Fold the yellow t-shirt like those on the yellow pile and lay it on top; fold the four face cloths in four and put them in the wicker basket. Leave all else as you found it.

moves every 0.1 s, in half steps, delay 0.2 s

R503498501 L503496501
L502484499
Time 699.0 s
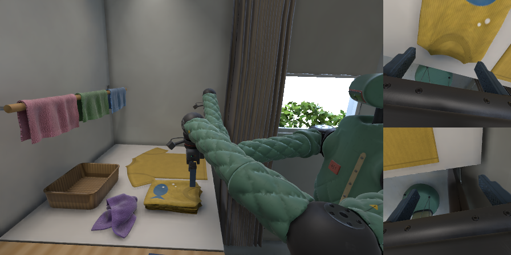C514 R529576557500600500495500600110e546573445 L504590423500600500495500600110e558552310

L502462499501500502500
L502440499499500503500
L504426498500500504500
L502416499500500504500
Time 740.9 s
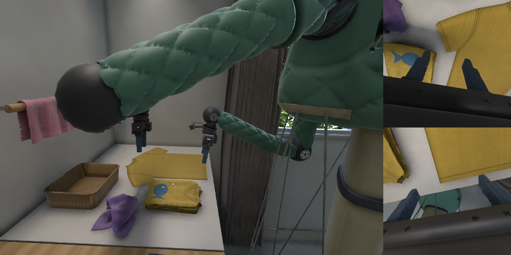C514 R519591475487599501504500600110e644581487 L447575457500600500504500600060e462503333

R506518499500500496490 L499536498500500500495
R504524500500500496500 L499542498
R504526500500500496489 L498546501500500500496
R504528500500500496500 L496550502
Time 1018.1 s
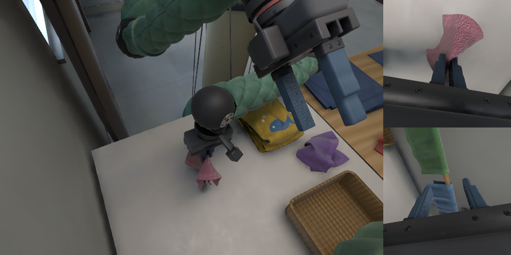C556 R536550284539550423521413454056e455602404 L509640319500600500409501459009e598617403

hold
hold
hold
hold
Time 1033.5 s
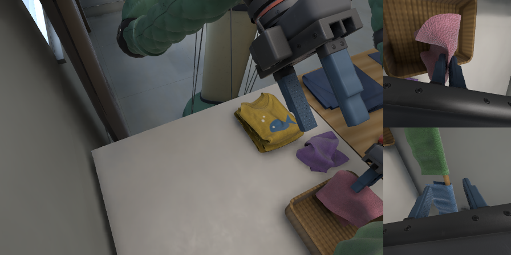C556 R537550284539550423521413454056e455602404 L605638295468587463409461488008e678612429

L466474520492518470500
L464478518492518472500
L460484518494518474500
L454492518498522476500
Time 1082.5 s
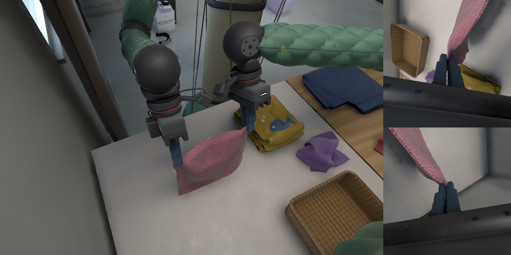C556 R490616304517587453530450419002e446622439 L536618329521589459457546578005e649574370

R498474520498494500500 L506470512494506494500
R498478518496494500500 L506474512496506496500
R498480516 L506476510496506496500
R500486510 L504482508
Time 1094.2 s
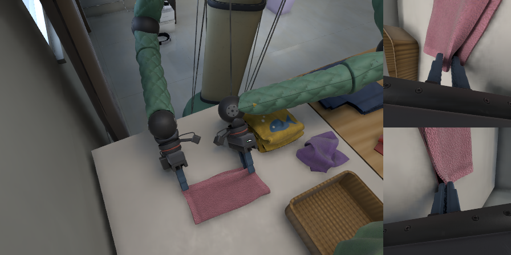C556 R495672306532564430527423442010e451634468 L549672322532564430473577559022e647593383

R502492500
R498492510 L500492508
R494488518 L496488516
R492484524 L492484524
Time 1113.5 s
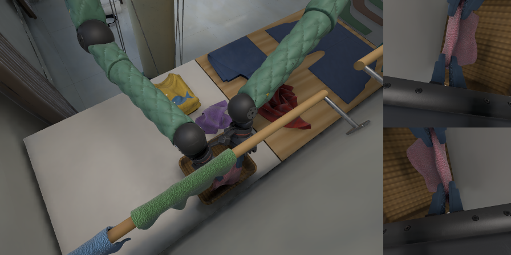C565 R533665279550581468545444430008e422622394 L550665290508581441456556570009e616572416

L498498502
hold
hold
hold
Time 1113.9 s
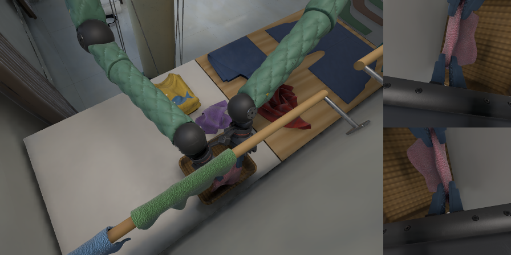C565 R533665279550581468545444430008e423622394 L550665290509581441455556570009e616573416

hold
hold
hold
hold
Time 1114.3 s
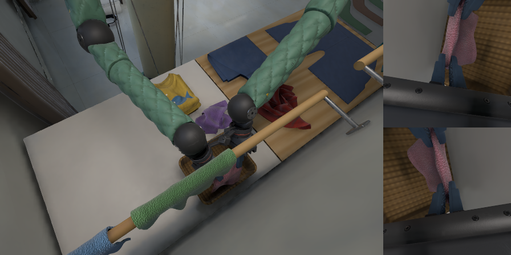C565 R533665279550581468545444430008e423622394 L550665290509581441455556570009e616573416

hold
hold
hold
hold
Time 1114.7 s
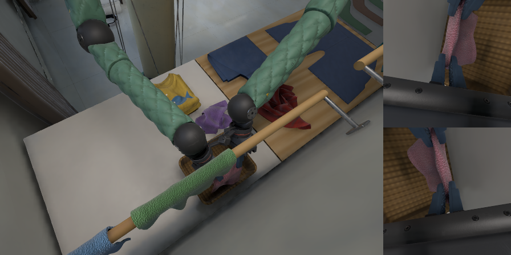C565 R533665279550581468545444430008e423622394 L550665290509581441455556570009e616573416

hold
hold
hold
hold
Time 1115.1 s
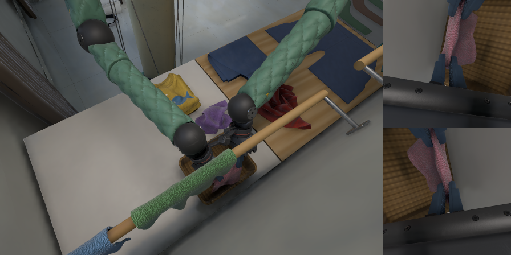C565 R533665279550581468545444430008e423622394 L550665290509581441455556570009e616573416

R501496492498500500500 L501496494498500498500
R506498483496500499500 L508496487
R509498479496500497500 L511498481496500497500
R509500481496500497500 L511500481
R506498483 L508502485496500497500
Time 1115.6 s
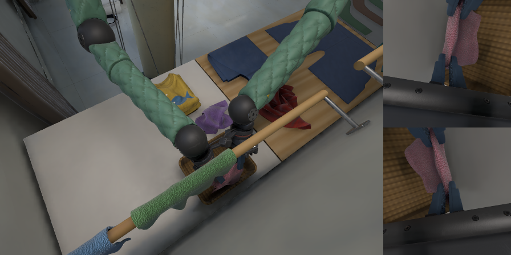C565 R535665277550580467545443431008e424621393 L551665288509580441456557569009e616573416

R504500488496502499500 L506502489
R499504496 L500506498
R495510503 L497508506
R490516511500500500500 L492516513
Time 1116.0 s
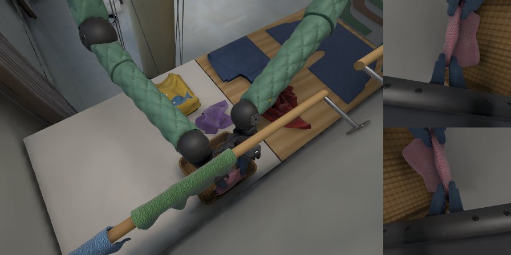C565 R537666274551579466544442431008e427618391 L553666284510579439456558568009e614574415

R485522518 L487522518502500500500
R483524520502500500500 L485524522
R483522520502500502500 L485522522504498501500
R483520522504500503500 L484522524504498503500
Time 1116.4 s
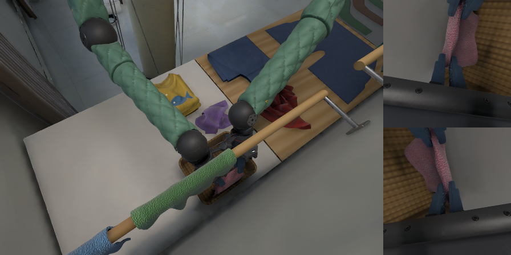C565 R535671276551579466544442431008e426621394 L552671287510579440456558569009e614576415

R482520524504500503500 L482520526504500503500e487510490
R482518524504500503500 L482518526504500503500
R481516523504500503500 L482516526506500503500
R480516525503500505500 L482516528506500503500
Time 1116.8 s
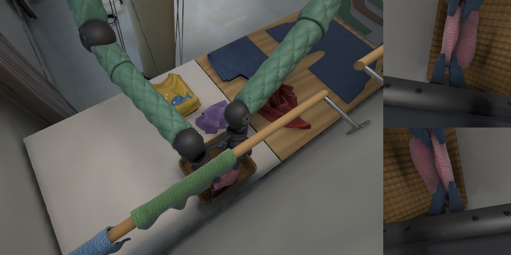C565 R532676280549581468545445430008e423624396 L549676291508581442455555570009e613577416

R480516525505500505500 L482516528506500503500
R480514525505500505500 L482518528506500503500
R481514523506500503500e510502503 L482516526506500503500
R481514523506500503500 L482514526508500503500
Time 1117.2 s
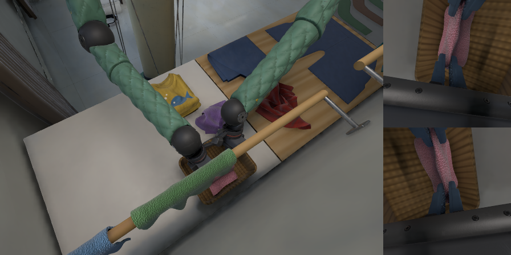C565 R529679285547583471546449428008e420627399 L546679296507583444454552572009e613579417

R482514524505500505500 L482514528508500503500
R483512522503500505500 L482512526506500503500
R483512522506500503500 L482512524506500503500
R483510522506500503500 L484512524506500503500
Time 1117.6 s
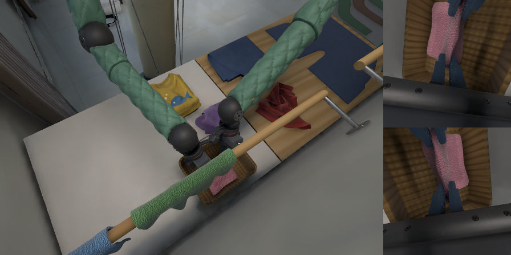C565 R527682289546585474547452426008e419630401 L543682300505585447453548574009e613580417

R483508520505500505500 L485510522506500503500
R485508518 L485508522506500503500
R485506518504502503500 L485508520506500503500
R488504516504502503500 L487506518
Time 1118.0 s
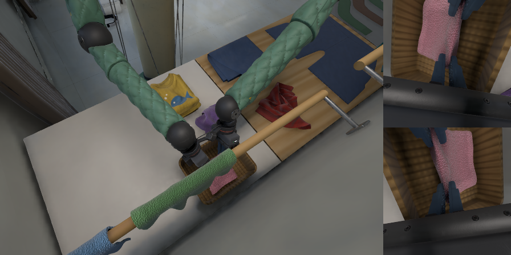C565 R524685294544587477549455425008e416632403 L540685304503587450451545575009e613582418

R488504514504500503500 L488504516504502501500
L492502513504502501500
hold
L497498504
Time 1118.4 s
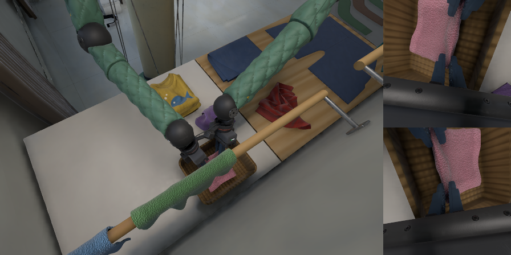C565 R522687296543588478549457424008e415633405 L539687307502588452451543576009e613582418

hold
R496496501502500502500
R493498505504500503500 L495498505504500503500
R491500507506500503500 L495500509506500503500
R491502509507502505500 L492500511508500503500
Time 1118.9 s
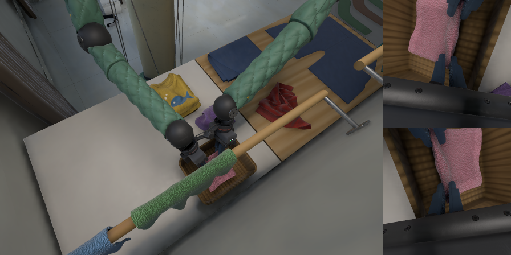C565 R522687296543588479549458424008e415633404 L538687307501588453451542576009e613582418

R491500509509502507500 L492502511509500505500
R491500509509500507500 L492502511509500505500
R490502511509500505500 L492502513509500505500e490496484
R493500509507500505500 L492502513509500505500
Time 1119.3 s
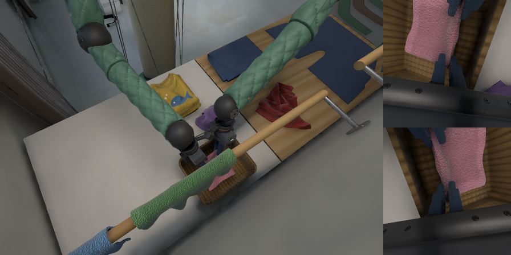C565 R521688298540590483550463422008e416633404 L537688308498590456450537578009e613582418

R493500507505500505500 L495500509508500503500
R495498505 L495500507
hold
L497498504502500500500
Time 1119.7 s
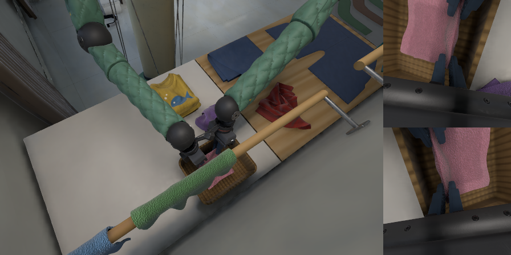C565 R520689299537592487551468420008e416632403 L536689310496592461449532580009e613581417

hold
hold
R498494500502500500510 L500494502500500500510
R501494496502500500522 L502494498500500500521
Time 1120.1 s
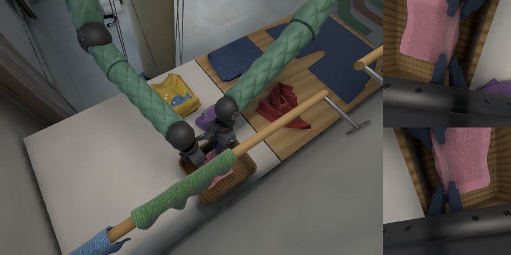C565 R520689299537592487551468420008e416632403 L536689310496592461449531580009e613581417

R503492492 L505492493
R505490491 L506492489
R505492495 L503492492
R500494498
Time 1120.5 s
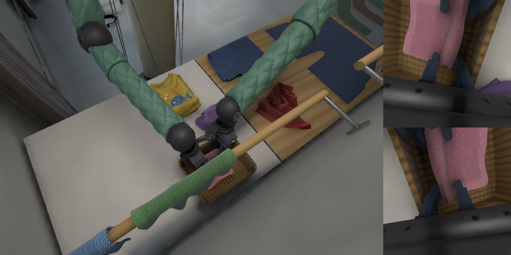C565 R521688298537592488551469420030e417630402 L537688309496592461449531580030e613580417

R495486503 L497486506
R491474507 L496474512
R489466508 L496464514
R489460508 L496462516
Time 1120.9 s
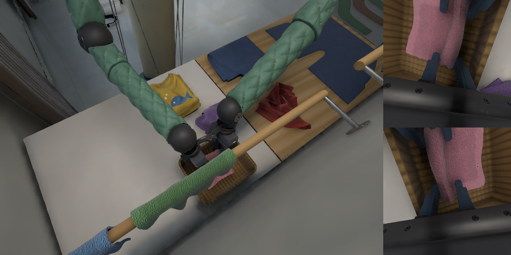C565 R521686298537592488551469420030e417630401 L538686309496592461449531580030e614579417

R486456510 L496458516
R486456510 L496458516
R486458510 L494458515
R489460508 L496460516
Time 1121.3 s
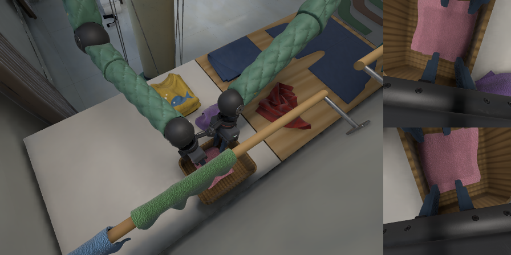C565 R519679299537592488551469420030e415631401 L537679311496592461449531580030e616577419

R489464508 L498464514
R491470509 L496470512e501486492
R493482507 L495482507e497492490
L495490503
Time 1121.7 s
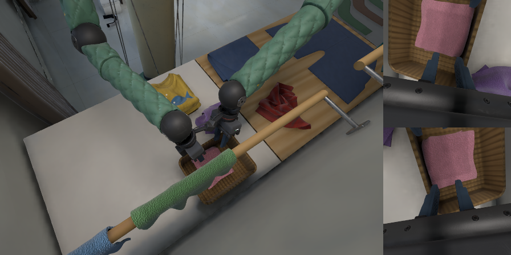C565 R517672300537592488551469420030e412631401 L537672314496592461449531580030e619573421

hold
hold
hold
hold
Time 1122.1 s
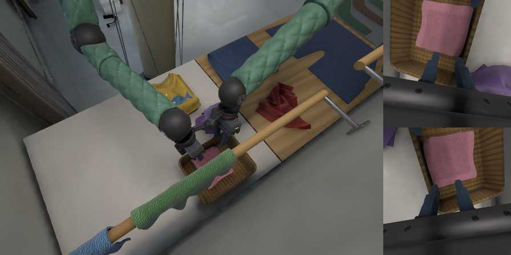C565 R516671301537592488551469420030e411632401 L537671314496592462449531580030e619572421

R498494502
L496496501
L496496501
hold
hold
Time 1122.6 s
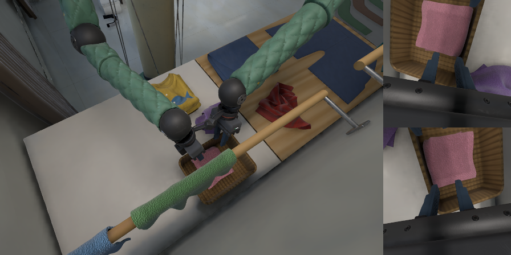C565 R516670301537592488551469420030e411632401 L536671314496592461449531580030e619572420

R489482505496500499500 L491482505498498498500
R481470505494502499503 L485470508499498496503
R475460507492502499500 L480460509497498493500
R475456507492502499503 L479456509495498491504
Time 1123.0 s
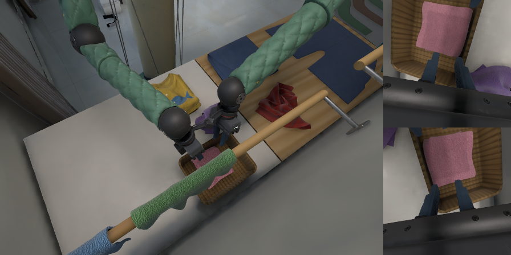C565 R515669301537592487551468420030e410632402 L535669314497592461448532580030e619572420

R473452504492502499500 L477454507495498491500
R471450502490502499500e488500498 L475452507495498491500
R470446500488502498500 L475448505495498491500
R469446502488502500504 L475446505495498489504
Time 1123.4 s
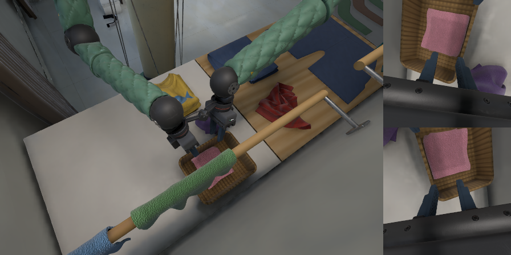C565 R509659301537591480549462422034e403634403 L531659315503591458449538578034e619570419

R466442499488502500500 L475442503493498489500
R466438499488502498500 L473438502493498489500e484488471
R466436495488504498500 L473436502493496489500e484484469
R469436494488504498504 L474436498493496489505
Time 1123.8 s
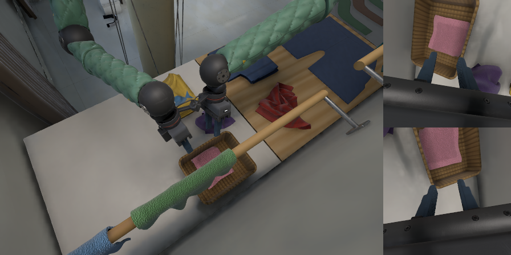C565 R503647301537588471548455425038e396635403 L526648316510588454451544575038e617567415

R467432489486502498500 L474436496494498487500
R465432487486502498500 L475432492494498487500
R468432485488504498500 L475432492493496489500
R470428484490504499504e495482477 L477428489493496491504
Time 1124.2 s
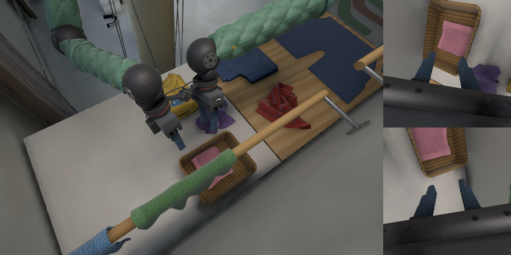C565 R497636299538585464546449428042e392634402 L522637315517585451454551572043e615565411

R471424480492502501500e500476472 L478424485497498493500
R469418477 L476418482499498496500
R469414473 L478414481499498496500e479468465
R470412471498502500504 L479412479501498496504
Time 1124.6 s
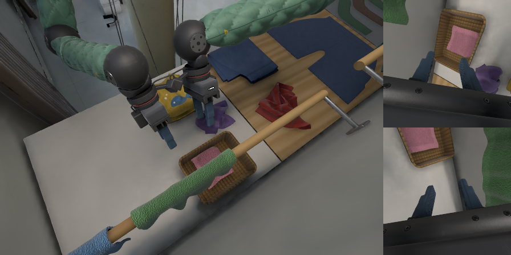C565 R491619294537583457545444430046e389630397 L517620311523583449455556570047e611560404

R470412469 L477408477
R470412469496502501500 L477412475500500498500
R472416468e506456456 L482416473498500498500
R474424470498500500504e510458461 L484424473498498498503
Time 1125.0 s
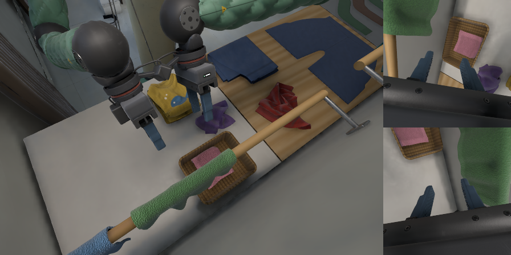C565 R485604288536582456544443430050e388624390 L513604307525582449455557569051e608554399

R476432468498500500500e509458463 L486432474498498498500
R478444469 L485446476501498496500
R486468482498502502500 L490466484
hold
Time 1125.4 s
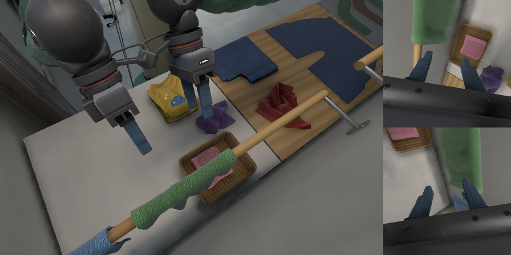C565 R481590281536581454544442431054e387616383 L510590301527582449456558569054e605548394

R497496504
hold
L497496504
hold
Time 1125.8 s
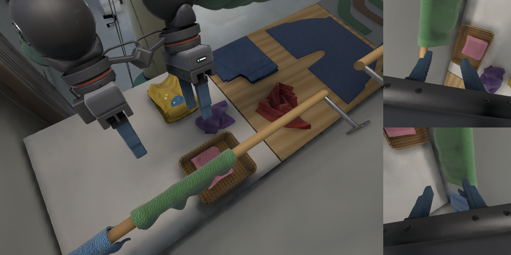C565 R480587279535581454544442431054e387613380 L510588299528582449456558569054e603546391

R496498501
R496500501
hold
hold
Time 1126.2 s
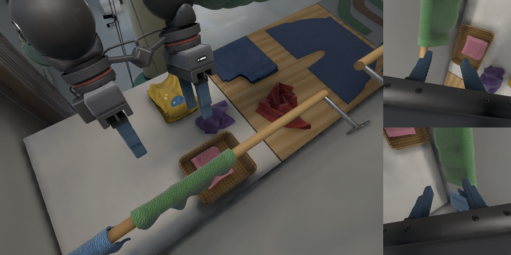C565 R479587279535581453544442431054e387613381 L510588299528581449456558569054e603546391

hold
R492486489 L495486491
R485478476 L493478479500500500503
R484480467 L492480473502500500500e479488479
R489490466504500503500 L496490471504500501500e480492481
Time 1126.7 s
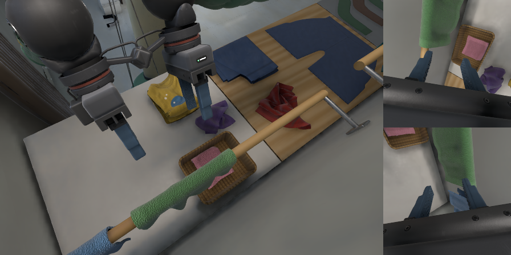C565 R478586277535581453544442431054e387611379 L509585297528581449456558569054e602545390

R497496461507500505500 L503494466508500503500
R506494456509500507500 L512496459509500505500
R513496453509500507500 L518496458509500507500
R515494454507502505500 L520496458507500507500
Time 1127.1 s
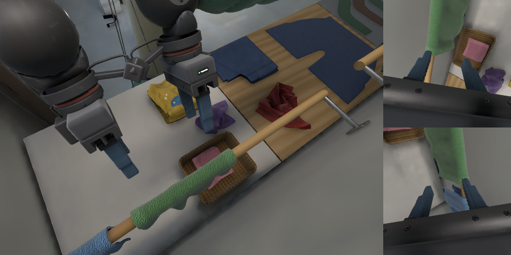C565 R478585268532585457546447429054e390604374 L510585289526585453455553571057e599544388

R514494458507502505500 L518496460507500505500
R511494463505500505500 L513494465506500503500
R503494478504500503500 L505494480504500503500
hold
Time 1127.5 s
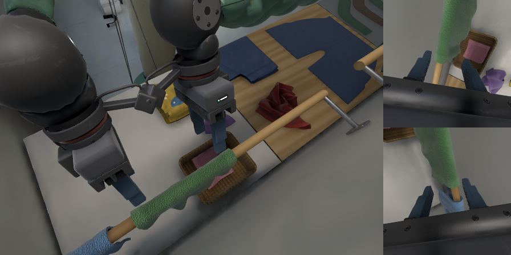C565 R481585258528588462548453426054e396595368 L515585280523588458453547574057e598544386

L497496504
hold
hold
hold
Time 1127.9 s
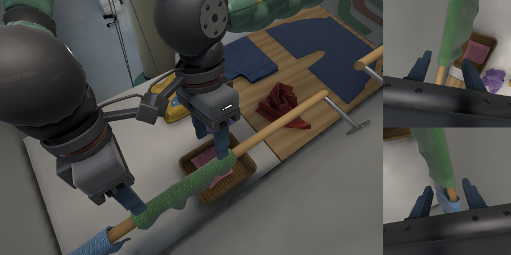C565 R481585257528588463548453425054e396594367 L515585279522588459452547574057e597544386

R500498500
R500496500 L498498502
L498498502
hold
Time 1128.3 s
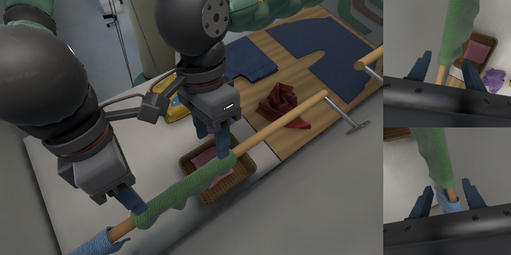C565 R482585257528588463548453425054e397594367 L515585279522588459452547574057e598544386

hold
R502498502502500500500 L500496502504500501500
R504502499506500503500 L502498498506500503497
R509506495507500505500 L507502495509500505500
R509510495509500505497 L509506495511500508500
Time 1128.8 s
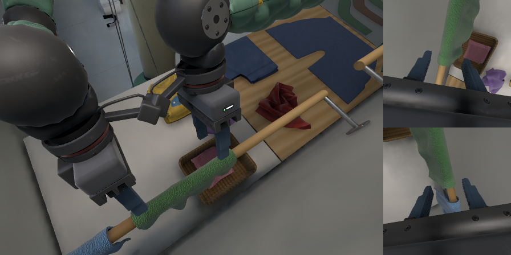C565 R482585257528589463548454425054e398592367 L516585279522589460452545575057e597544386

R509512495509500507497 L507508493513500510500
R509514493509500507500 L505512493513500510497
R509518493511500508500 L505516493513500508500
R507520495511500506497 L507520495515500508500
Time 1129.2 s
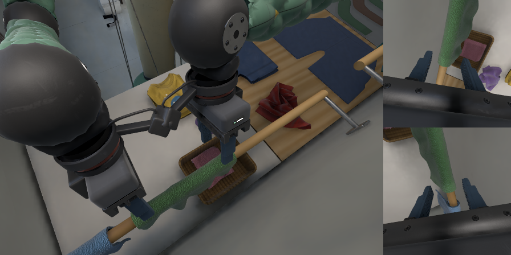C565 R484587255524592469549461423053e401589365 L517587277517593466450537578054e597545386

R505520495509500505500 L507522495515500508500
R507524495507500505497 L505522493513500508497e478510485
R507524495 L501524494505500505496
R505524497500500500497 L501528494502500502497
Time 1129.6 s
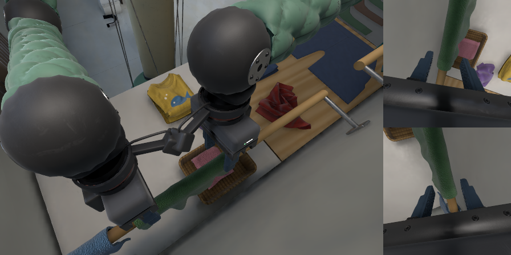C565 R487593253519595476551470420045e407584363 L520592275511597478448525582048e595547385

R500522498 L501530496
R500520498500500500497 L501526496500500500497
R498512500 L498516500
hold
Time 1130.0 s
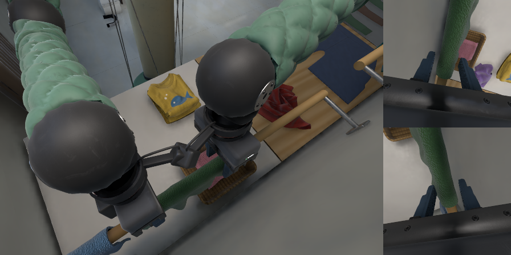C565 R488599252519596477552471420039e408585364 L520598273509597480447522582042e594549385

hold
R497494504500500500497 L497494504500500500497
hold
R498496502500500500497 L498496502500500500497
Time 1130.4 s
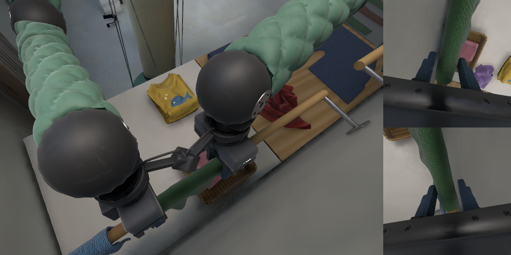C565 R488600252518596478552471419039e408585364 L520600273509597480447522582042e594550385

hold
R500496502498500498497 L496496501500500500497
hold
R500496502500500500497 L498496502498500498497
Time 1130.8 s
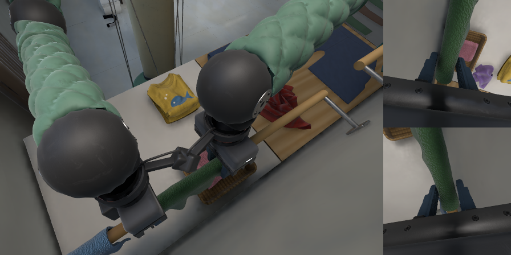C565 R488600252518596478552472419034e408585364 L521600273509598480447522582036e594550385

R500496502500500500500
R500494500 L500496502500500500500
hold
hold
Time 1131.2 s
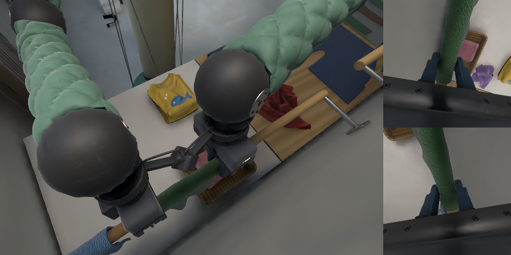C565 R488600252518596478552472419029e408585364 L520600273509597479448523582030e594550385

hold
L498498502500500500497
L498498502500500500508
hold
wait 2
